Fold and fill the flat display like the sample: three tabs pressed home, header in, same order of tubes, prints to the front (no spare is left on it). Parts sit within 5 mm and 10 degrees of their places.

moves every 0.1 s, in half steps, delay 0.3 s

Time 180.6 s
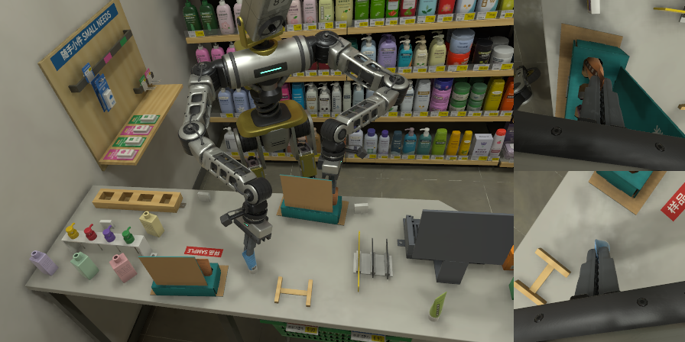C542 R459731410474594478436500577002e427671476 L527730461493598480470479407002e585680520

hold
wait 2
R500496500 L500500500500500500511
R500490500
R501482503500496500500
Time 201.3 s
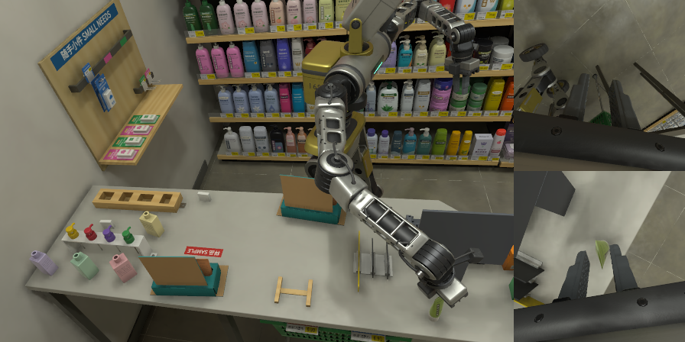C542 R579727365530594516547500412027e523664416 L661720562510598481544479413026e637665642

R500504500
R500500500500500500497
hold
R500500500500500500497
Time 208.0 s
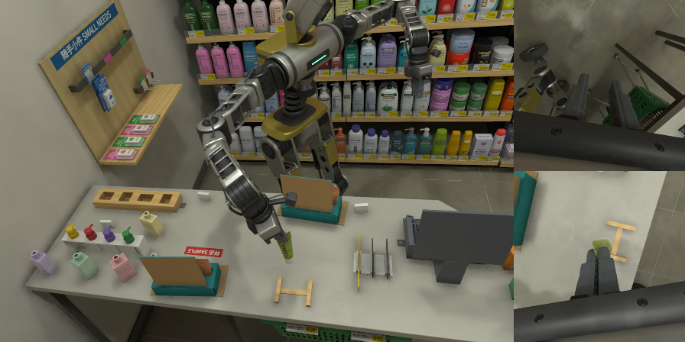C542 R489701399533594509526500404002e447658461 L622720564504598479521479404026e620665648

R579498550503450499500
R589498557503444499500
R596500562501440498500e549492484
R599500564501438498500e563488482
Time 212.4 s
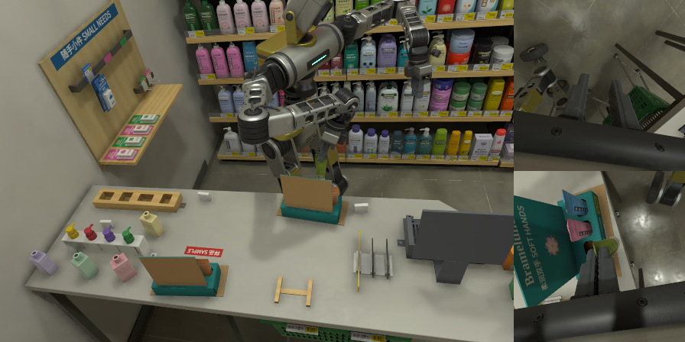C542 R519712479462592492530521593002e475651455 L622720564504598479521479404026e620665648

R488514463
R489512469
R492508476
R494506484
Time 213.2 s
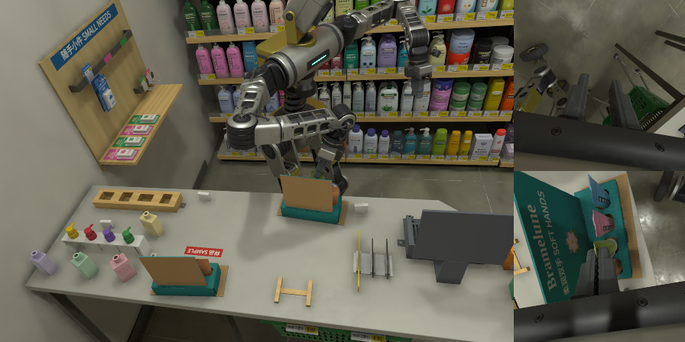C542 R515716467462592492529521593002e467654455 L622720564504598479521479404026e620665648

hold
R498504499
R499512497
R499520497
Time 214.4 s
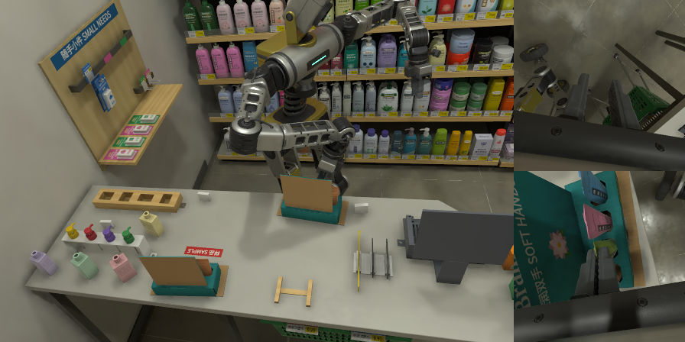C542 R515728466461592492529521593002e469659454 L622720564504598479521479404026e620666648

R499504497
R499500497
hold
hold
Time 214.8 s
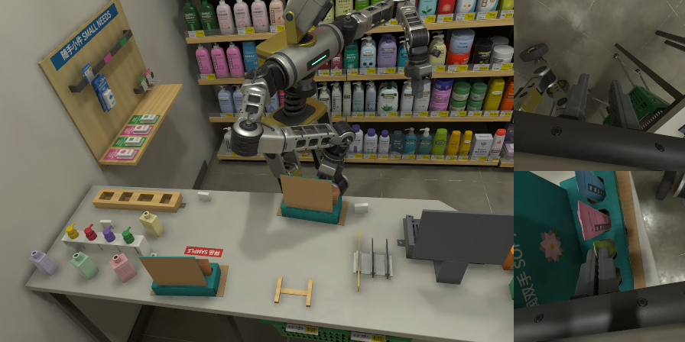C542 R515730466462592492529521593002e469659454 L622720564504598479521479404026e620666648

hold
R500500500500500500511
hold
hold
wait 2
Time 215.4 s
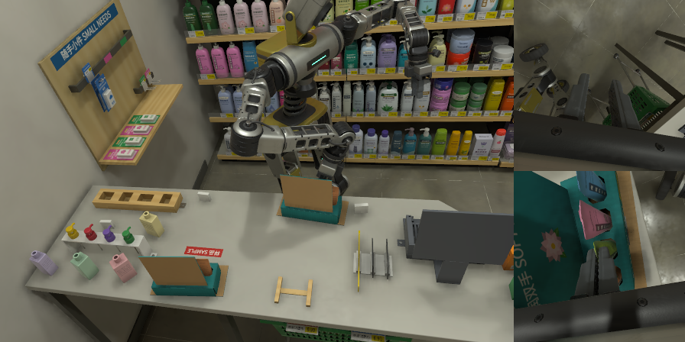C542 R515730466462592492529521593013e469659454 L622720564504598479521479404026e620666648

hold
R500500500500500500513
hold
hold
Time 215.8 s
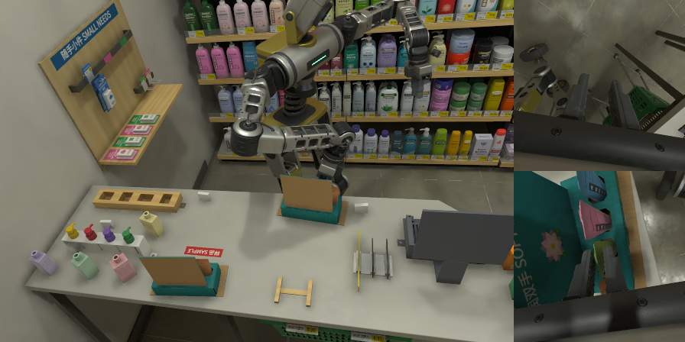C542 R515730466462592492529521593013e469659454 L622720564504598479521479404026e620666648

hold
R502494501
R504482501
R514466504
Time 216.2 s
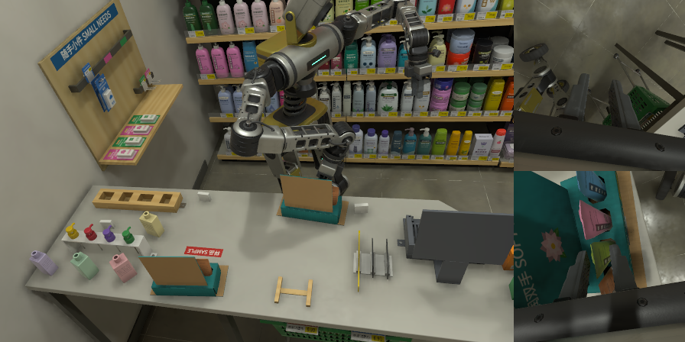C542 R515730466462592492529521593026e469659454 L622720564504598479521479404026e620666648

R527454511
R545448518
R564448526
R582450536500500500518e588470506
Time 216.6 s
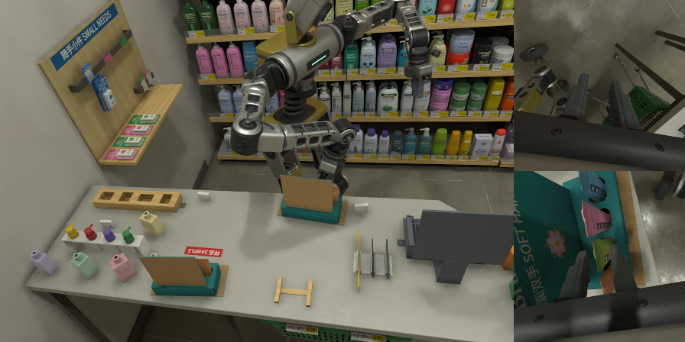C542 R517725467462592492529521593026e471657454 L622720564504598479521479404026e620666648

R593454541e599464513
R587460539e594458522
R568470531e571462523
R543482519e547482517
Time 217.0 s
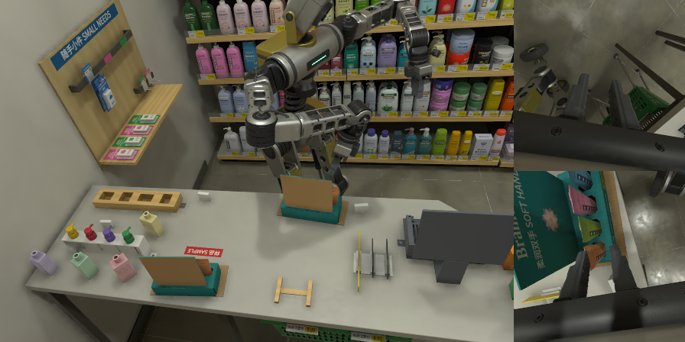C542 R532714473462592491529521593044e489651455 L622720564505598479521479404026e620665648

R517492507
hold
hold
hold
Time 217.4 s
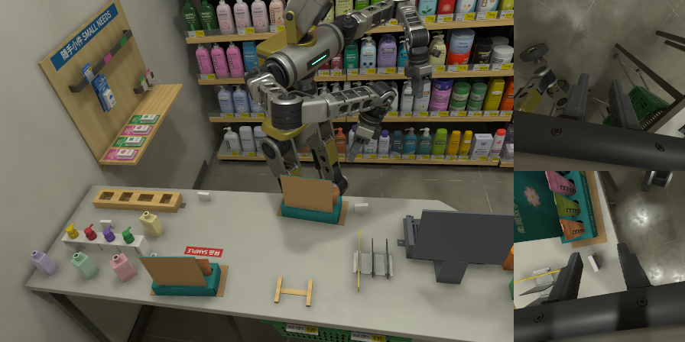C542 R545708478461592491529521593044e500646459 L622720565504598479521479404026e620665648

hold
hold
hold
hold
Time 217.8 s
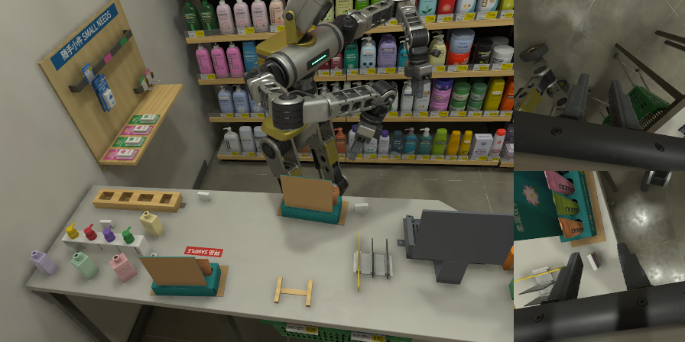C542 R545708478462592491529521593044e500646459 L622720564504598479521479404026e620665648

hold
hold
hold
hold
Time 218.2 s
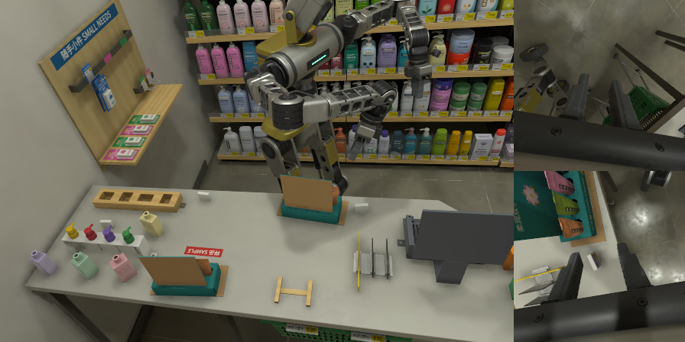C542 R545708478462592491529521593044e500646459 L622720564504598479521479404026e620665648

hold
hold
hold
hold
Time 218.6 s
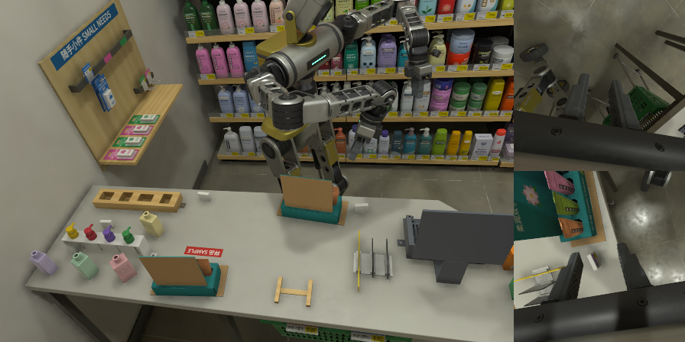C542 R545708478462592491529521593044e500646459 L622720564504598479521479404026e620665648

done
